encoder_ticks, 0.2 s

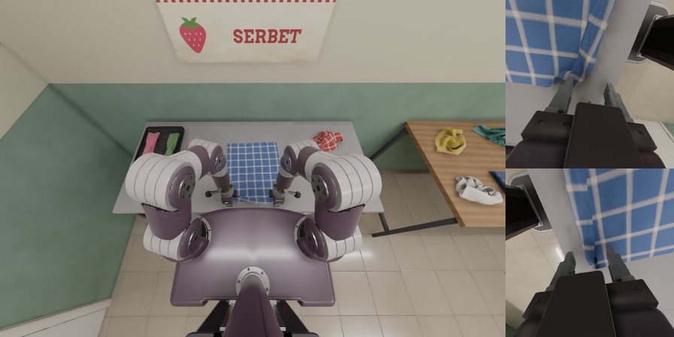R joints -15 28 91 61 -35 0 -39, 288 -126 835, 1 1 -100, 100 -1 1, 60. L joints -16 28 90 61 -40 0 -34, 288 124 836, 0 0 -100, -100 1 0, 60. Torso joints 873. Base. Head 0 62. Camera 7 0 1730, 47 0 -88, 0 -100 0
1874,2363,3088,2737,1654,2044,1599,60,1867,2371,3071,2747,1588,2046,1661,60,873,0,0,2048,2049,2754

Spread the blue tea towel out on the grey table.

1875,2320,3061,2808,1653,2043,1600,55,1868,2329,3043,2817,1587,2046,1661,55,873,0,0,2048,2049,2754
